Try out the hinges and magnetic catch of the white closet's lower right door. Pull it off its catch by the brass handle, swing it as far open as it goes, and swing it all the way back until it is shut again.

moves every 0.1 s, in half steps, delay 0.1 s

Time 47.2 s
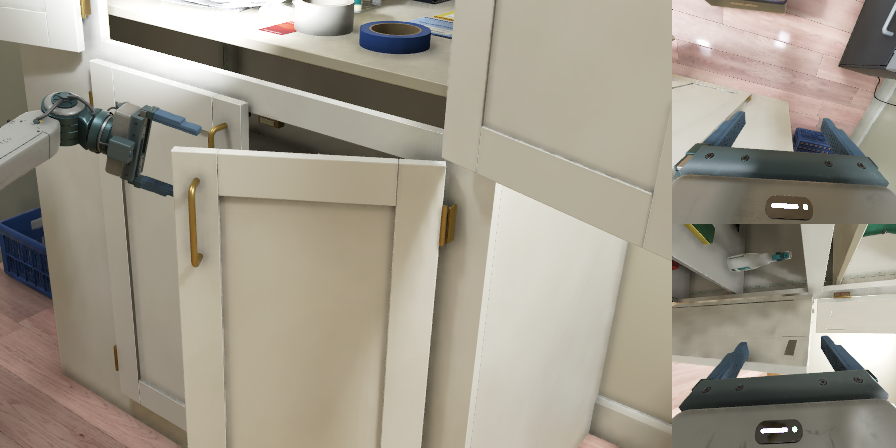C526 R445635567595524478523403494105e349632500 L312673680500600500413500550110e267623602

R534496415499506496500
R536496404499508496500
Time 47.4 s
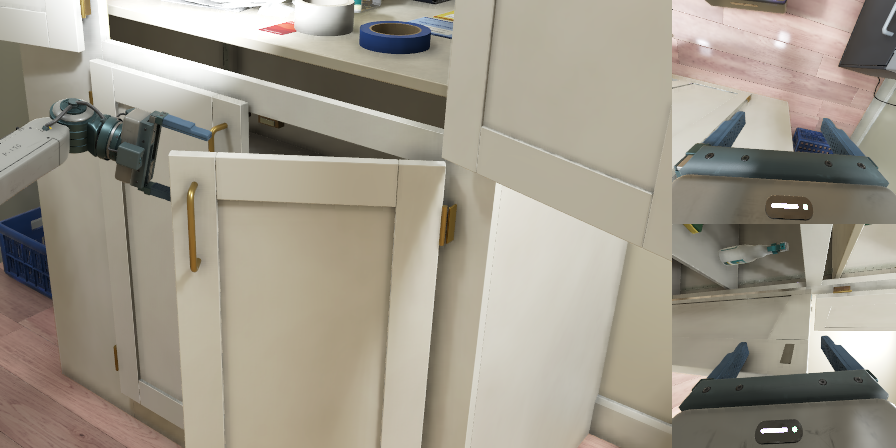C526 R449635560595522476522403494105e354631493 L312673680500600500413500550110e267623602

R544498395497510493500
R555498396497510493500
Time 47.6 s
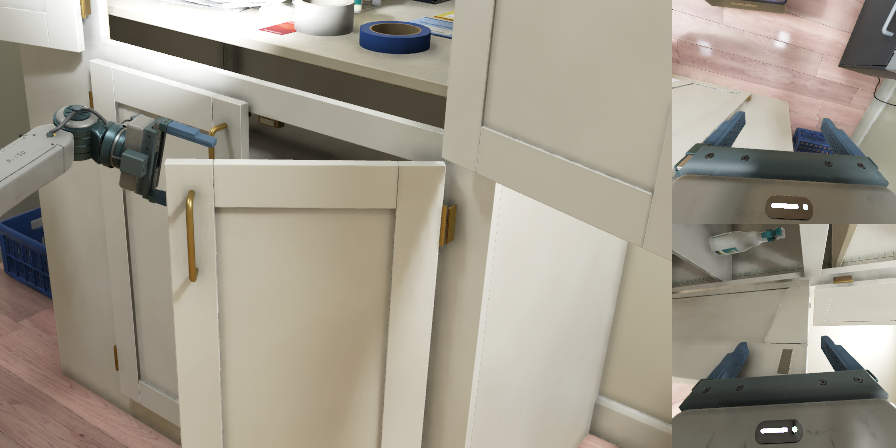C526 R454635548594520473519402494105e360630485 L312673680500600500413500550110e267623602

R564498400497512493500
R570498409497512493500
